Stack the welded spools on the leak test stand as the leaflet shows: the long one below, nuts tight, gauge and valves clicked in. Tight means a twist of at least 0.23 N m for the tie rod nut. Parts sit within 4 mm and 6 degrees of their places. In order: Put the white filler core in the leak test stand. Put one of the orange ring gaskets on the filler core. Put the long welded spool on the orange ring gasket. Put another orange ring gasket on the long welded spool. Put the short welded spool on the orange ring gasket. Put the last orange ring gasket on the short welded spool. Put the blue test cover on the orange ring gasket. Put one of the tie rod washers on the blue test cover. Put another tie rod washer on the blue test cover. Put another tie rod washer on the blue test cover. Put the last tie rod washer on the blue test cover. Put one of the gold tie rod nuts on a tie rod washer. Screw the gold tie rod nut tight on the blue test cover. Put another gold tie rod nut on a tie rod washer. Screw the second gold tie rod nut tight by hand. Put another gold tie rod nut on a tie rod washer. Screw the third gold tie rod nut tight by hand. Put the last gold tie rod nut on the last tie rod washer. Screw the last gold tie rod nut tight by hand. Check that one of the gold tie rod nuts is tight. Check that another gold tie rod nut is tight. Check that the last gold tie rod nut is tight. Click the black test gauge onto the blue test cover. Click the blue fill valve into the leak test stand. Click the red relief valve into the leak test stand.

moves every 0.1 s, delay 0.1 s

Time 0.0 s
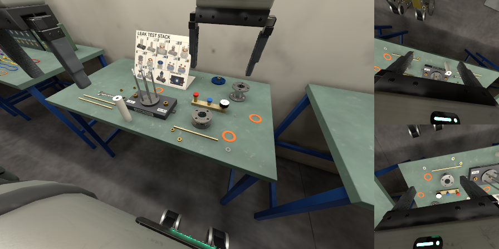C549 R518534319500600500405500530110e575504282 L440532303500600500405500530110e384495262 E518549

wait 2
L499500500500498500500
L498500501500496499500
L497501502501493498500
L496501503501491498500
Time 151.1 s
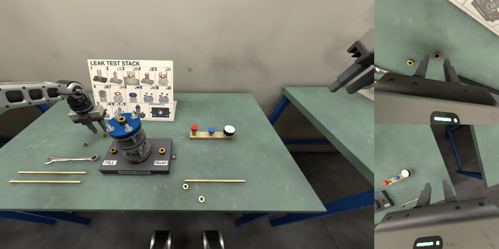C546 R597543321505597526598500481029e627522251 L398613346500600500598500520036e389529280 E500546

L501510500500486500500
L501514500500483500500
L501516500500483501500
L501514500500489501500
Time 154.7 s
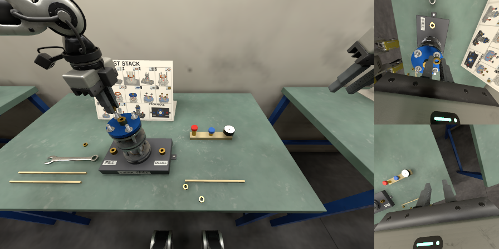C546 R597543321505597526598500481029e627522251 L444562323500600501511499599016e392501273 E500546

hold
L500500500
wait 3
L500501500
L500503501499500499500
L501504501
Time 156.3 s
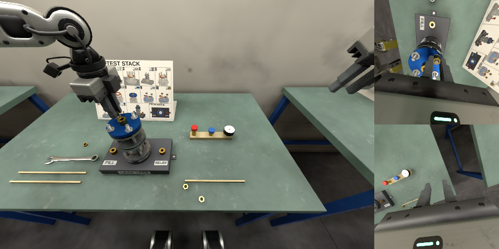C546 R597543321505597526598500481029e627522251 L444567324501600500511500599016e391503275 E500546

hold
hold
L500502500500522500500
L500502500500544500500e499504501
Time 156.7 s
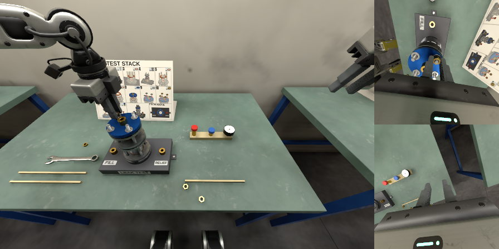C546 R597543321505597526598500481029e627522251 L444567324501600500524500597016e391504275 E500546

L500502500500551500500
L500502500500552500500
L500502500500552500500
L500502500500552500500e499504501
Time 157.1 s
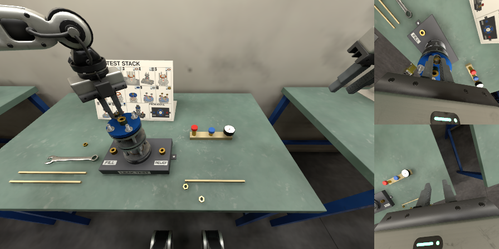C546 R597543321505597526598500481029e627522251 L444567324500600500580500560016e391506275 E500546

L500502500500552500500
L500502500500552499500
L500502500500552499500
L500502500500552500500e499504501
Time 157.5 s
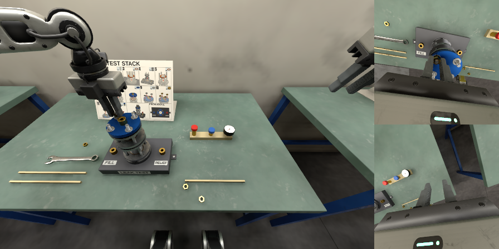C546 R597543321505597526598500481029e627522251 L444567324500600500597500476016e390509276 E500546

L500502500500552500500
L500502500500552499500
L501502500500552499500
L501502500500552500500e500503501
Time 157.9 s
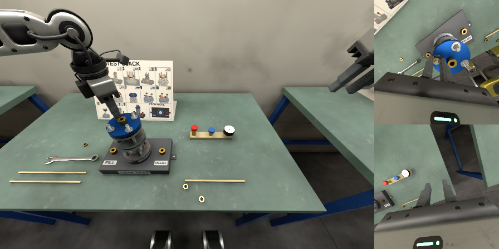C546 R597543321505597526598500481029e627522251 L444568324500600500560500420016e389510276 E500546

L501502500500552499500
L501502500500552499500
L501502500500552500500
L501502500500552500500e500503501
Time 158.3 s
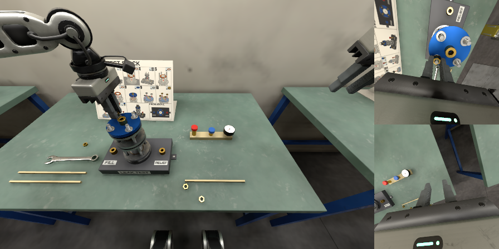C546 R597543321505597526598500481029e628522251 L444567324500600500486500401016e389512277 E500546

L501502500500552499500
L501502500499553500500
L501502499499553500500e499504501
L501502499500552499500
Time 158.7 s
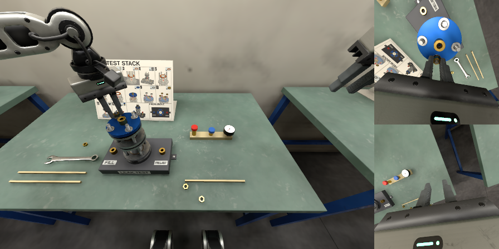C546 R597543321505597526598500481029e627522251 L444567324500600500414500449016e389514277 E500546

L501502499500552499500
L500502499500552500500e500503501
L500502499500552500500
L500502499499549500500
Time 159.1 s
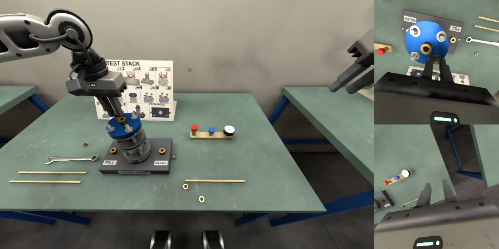C546 R597543321505597526598500481029e627522251 L444568324500600500403500525016e388516277 E500546

L500502499499530500500
L500501499500511500500
hold
hold
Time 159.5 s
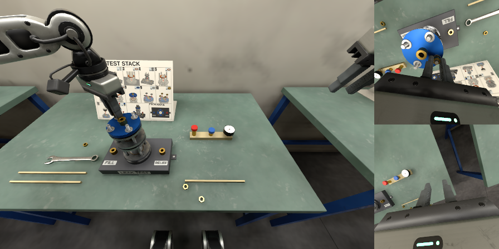C546 R597543321505597526598500481029e627522251 L444568324500600500413500550016e388517277 E500546

L500501499499500500514
L500501499499500500508
L500501500
hold
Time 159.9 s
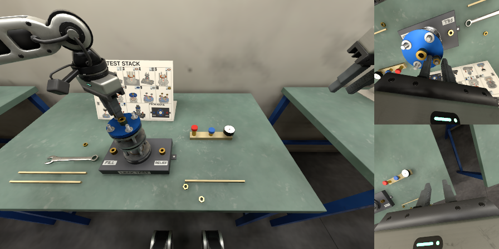C546 R597543321505597526598500481029e627522251 L444568323500600499413501550024e388517278 E500546

L500500500500496500500
L500500500500477500500e500497499
L500500500500458500500
L500500500500450500500
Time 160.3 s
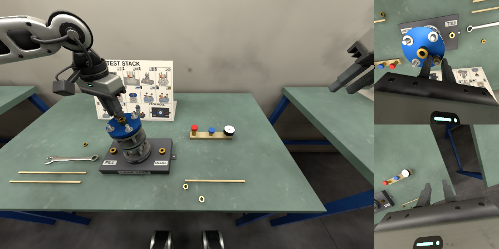C546 R597543321505597526598500481029e627522251 L444568323500600499402500518024e388516277 E500546

L500499500500448500500e501494499
L500499500500447500500
L500500500500447501500
L500500500500447501500
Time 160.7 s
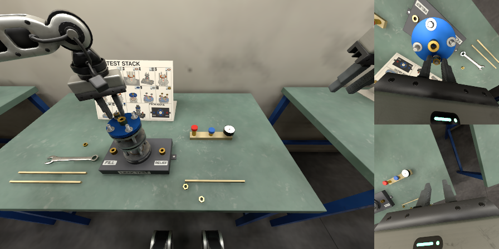C546 R597543321505597526598500481029e627522251 L444568323501600500413500451024e389515277 E500546

L500500501500447500500e501494499
L500500500500448500500
L500500500500448500500
L500500500500447500500
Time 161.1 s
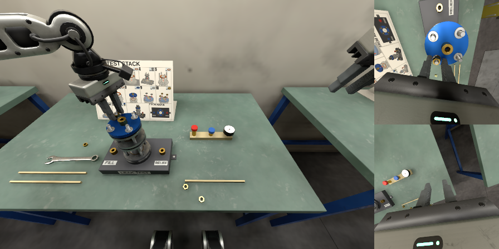C546 R597543321505597526598500481029e627522251 L444568324500600500475500403024e389513277 E500546

L500500500500447500500e501494498
L500500500500447500500
L500499500500448500500
L500500500500448500500
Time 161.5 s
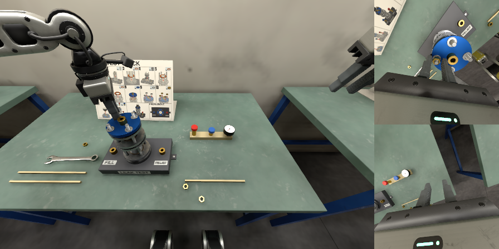C546 R597543321505597526598500481029e627522251 L444568324500600500553500415024e389511276 E500546

L500500500500447500500e502493499
L500500500500447500500
L500499500500448501500
L500500500500448500500
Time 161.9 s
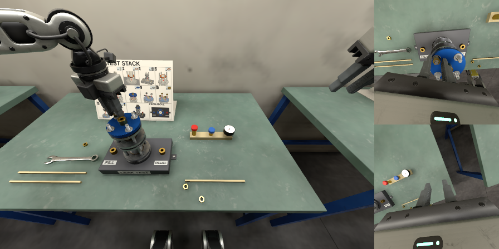C546 R597543321505597526598500481029e627522251 L444568324500600500599500489024e390508276 E500546

L500500500500447500500e502493499
L500500500500447500500
L500500500500448500500
L500500500499448500500
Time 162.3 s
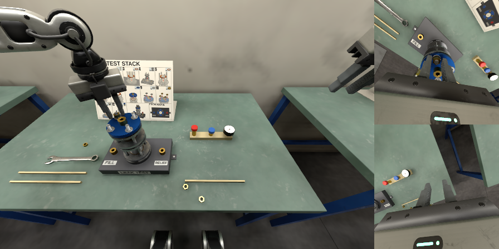C546 R597543321505597526598500481029e627522251 L444568324501600500577500564024e390506275 E500546

L500499500499447500500e504491499
L500500500500447501500
L500500500500451501500
L500500500500470500500
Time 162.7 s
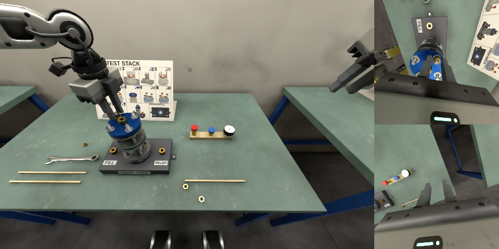C546 R597543321505597526598500481029e627522251 L444568324500600500517500599024e391503275 E500546

L500500500500490500500
hold
L500500500
L500500500500500500489
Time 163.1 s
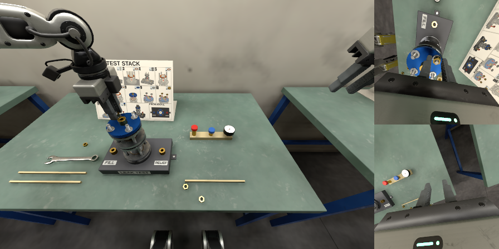C546 R597543321505597526598500481029e627522251 L444568324500600500500500600024e392503275 E500546

hold
hold
hold
L500500500500504500496
L500500500500523500500
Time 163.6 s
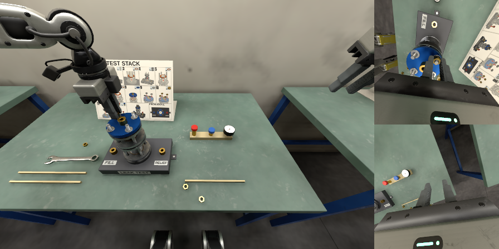C546 R597543321505597526598500481029e627522251 L444568324500600500499500600016e392503275 E500546

L500500500500543499500
L500500500500551499500e498504500
L500500500500553500500
L500500500500553500500
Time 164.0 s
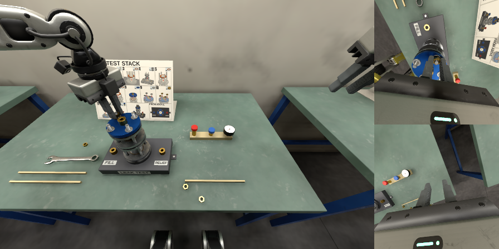C546 R597543321505597526598500481029e627522251 L444568324500600500551500586016e391505275 E500546

L500500500500553500500
L500500500500553499500
L500500500500553499500e498504500
L500500500501553500500
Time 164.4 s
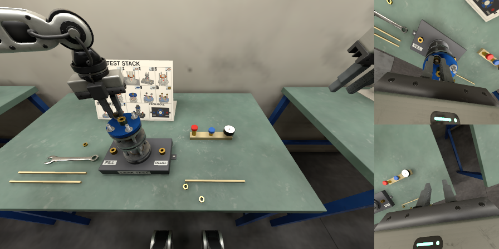C546 R597543321505597526598500481029e627522251 L444568324500600499599500512016e390508276 E500546

L500500500501554500500
L500500500500554499500
L500500500500553499500e499503500
L500500500500553500500
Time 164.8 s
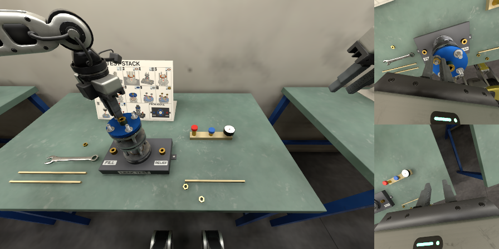C546 R597543321505597526598500481029e627522251 L444568324500600500582500443016e390510276 E500546

L500500500500553500500
L500500500500553499500
L500500500500553500500e500503501
L500500500500553500500
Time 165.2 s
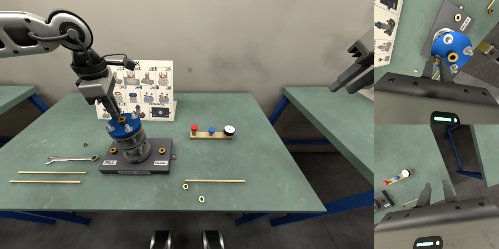C546 R597543321505597526598500481029e627522251 L444568324500600500516500401016e389512276 E500546

L500500500500553500500
L500500500500553500500
L500500500500553499500e500503501
L500500500500554500500
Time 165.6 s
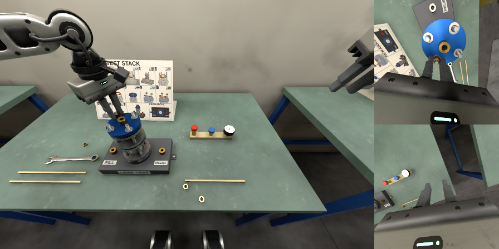C546 R597543321505597526598500481029e627522251 L444568324500600500439500421016e389514277 E500546

L500500500500554500500
L500500500500553500500e499503500
L500500500500553500500
L500500500500553500500
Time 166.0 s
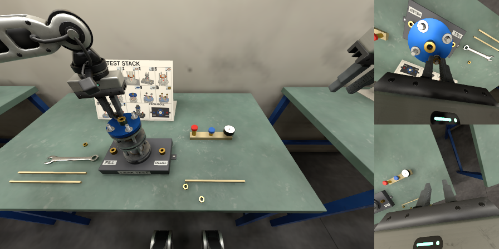C546 R597543321505597526598500481029e627522251 L444568324500600500400500490016e389515277 E500546

L500500500500549500500e499503500
L500500500500531500500
hold
hold
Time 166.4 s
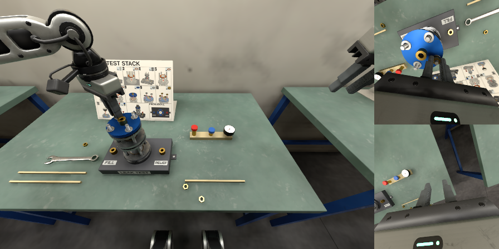C546 R597543321505597526598500481029e627522251 L444568324500600500416500554016e388517277 E500546

hold
L500500500500500500515
L500500500500500500508
hold
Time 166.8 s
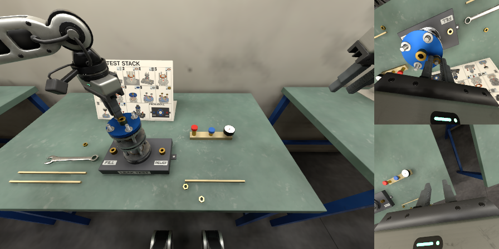C546 R597543321505597526598500481029e627522251 L444568324500600500416500555031e388517278 E500546

hold
hold
hold
L500500500500488500500
L500500500500467500500
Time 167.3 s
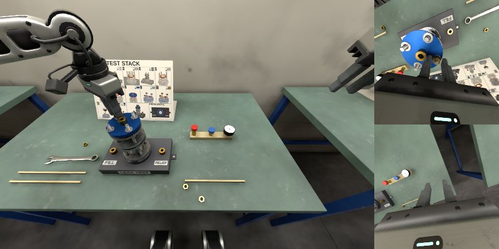C546 R597543321505597526598500481029e627522251 L444568324500600500415500553024e389517278 E500546

L500500500500452500500e500496499
L500500500500448500500
L500499500500448500500
L500500500500447500500e501494499
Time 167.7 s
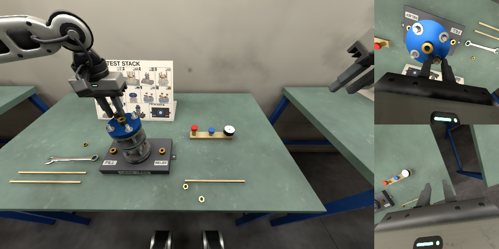C546 R597543321505597526598500481029e627522251 L444568324500600500401500485024e389516277 E500546

L500500500500447500500
L501500500500448500500
L500500500500448500500
L500500500500447500500e500495498
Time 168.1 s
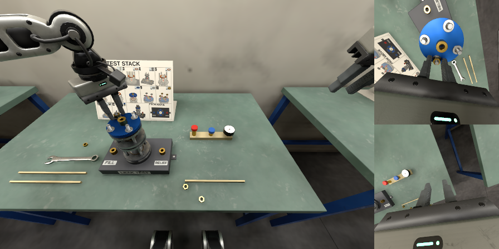C546 R597543321505597526598500481029e627522251 L444568324500600500442500418024e389514277 E500546

L500500500500447500500
L500499500500448500500
L500500500500447500500e501495499
L500500500500447500500
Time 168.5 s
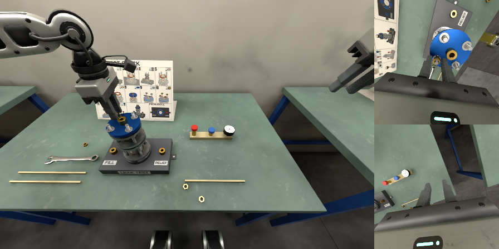C546 R597543321505597526598500481029e627522251 L444568324500600500529500404024e389512277 E500546

L500499500500448500500
L500500500500448500500e501493498
L500500500500447500500
L500500499500447500500
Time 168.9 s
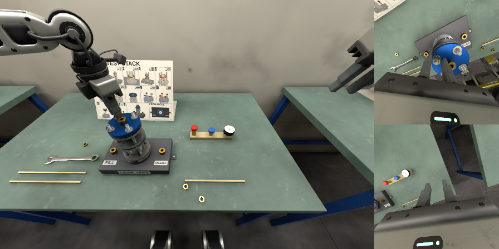C546 R597543321505597526598500481029e627522251 L444568324500600500589499455024e390509276 E500546

L500500500500448500500
L500500500500448500500e502493499
L500500500499447500500
L500499500499447501500
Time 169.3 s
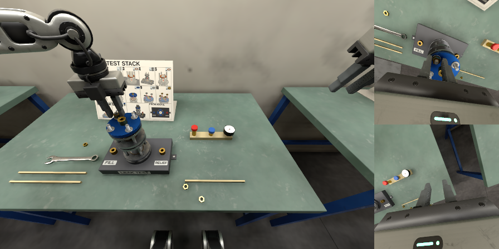C546 R597543321505597526598500481029e627522251 L444568323501600500597499523024e390508275 E500546

L500500500500447501500
L500500500500448500500e502493498
L500500500500448500500
L500500500500447500500
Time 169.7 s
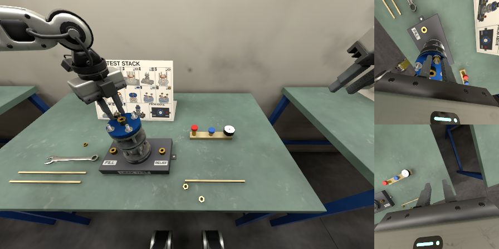C546 R597543321505597526598500481029e627522251 L444568324500600500551500586024e391505275 E500546

L500500500500459500500
L500500500500481500500
hold
hold
